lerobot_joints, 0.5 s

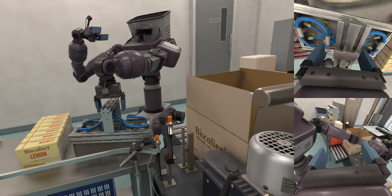R joints 68 41 -2 121 -56 68 -40, 495 -80 531, -29 96 -8, 89 29 36, 94. L joints 93 33 -44 31 -117 95 39, 867 250 195, -1 1 -100, 44 -90 -1, 93. Torso joints 169. Camera 1385 734 433, -82 -49 -29, -49 87 -8
{"right_j1.pos": 68.4, "right_j2.pos": 40.7, "right_j3.pos": -1.8, "right_j4.pos": 120.6, "right_j5.pos": -55.9, "right_j6.pos": 68.4, "right_j7.pos": -40.4, "right_grip.pos": 100, "left_j1.pos": 93.5, "left_j2.pos": 32.9, "left_j3.pos": -44.1, "left_j4.pos": 31.0, "left_j5.pos": -117.5, "left_j6.pos": 94.5, "left_j7.pos": 39.4, "left_grip.pos": 99, "t1.pos": 169.1}

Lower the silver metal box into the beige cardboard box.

{"right_j1.pos": 68.4, "right_j2.pos": 40.7, "right_j3.pos": -1.9, "right_j4.pos": 120.6, "right_j5.pos": -55.9, "right_j6.pos": 68.4, "right_j7.pos": -40.4, "right_grip.pos": 100, "left_j1.pos": 92.4, "left_j2.pos": 31.9, "left_j3.pos": -44.5, "left_j4.pos": 29.3, "left_j5.pos": -117.6, "left_j6.pos": 92.2, "left_j7.pos": 38.7, "left_grip.pos": 99, "t1.pos": 169.2}
